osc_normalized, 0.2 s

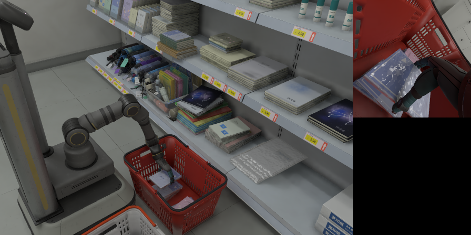R 445 -133 129, -7 -2 -100, 5 -100 2, 81, tips 13 -19 99, 18 94 102, 4 94 103. Base. Camera -287 -1173 1378, 51 65 -56, 79 -61 0

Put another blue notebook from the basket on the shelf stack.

[-0.041, -0.064, 0.311, 0.007, -0.004, -0.014, -1.00, 0.000, 0.000, 0.000, 0.000, 0.000, 0.000, 0.000, 0.000, 0.000, 0.000, 0.000, 0.000]
